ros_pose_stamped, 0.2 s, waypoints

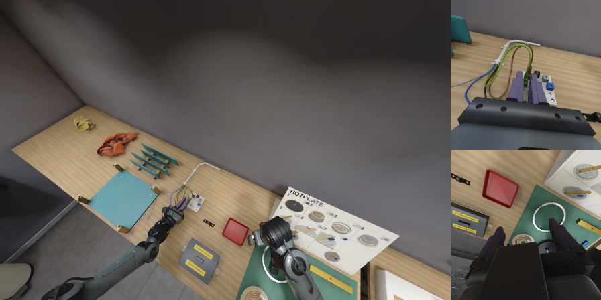R 274 -167 212, 0 0 -100, 0 -100 0, 94. L 532 174 49, 77 -56 -30, -59 -81 0, 15. Base. Camera 232 -10 918, 58 -8 -81, -14 -99 0
right_pose: {position: {x: 0.2739, y: -0.1667, z: 0.2117}, orientation: {x: -1.000, y: 0.000, z: 0.000, w: 0.001}}
right_gripper: {position: 0.0940}
left_pose: {position: {x: 0.5324, y: 0.1742, z: 0.0493}, orientation: {x: 0.766, y: -0.250, z: 0.564, w: 0.183}}
left_gripper: {position: 0.0153}
base: {forward: 0.0000, left: 0.0000, turn_left: 0.000}

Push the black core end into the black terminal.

right_pose: {position: {x: 0.2740, y: -0.1671, z: 0.2117}, orientation: {x: -1.000, y: 0.000, z: 0.000, w: 0.000}}
left_pose: {position: {x: 0.4970, y: 0.1989, z: 0.0675}, orientation: {x: 0.840, y: -0.273, z: 0.444, w: 0.148}}
left_gripper: {position: 0.0203}
base: {forward: 0.0000, left: -0.0001, turn_left: 0.000}
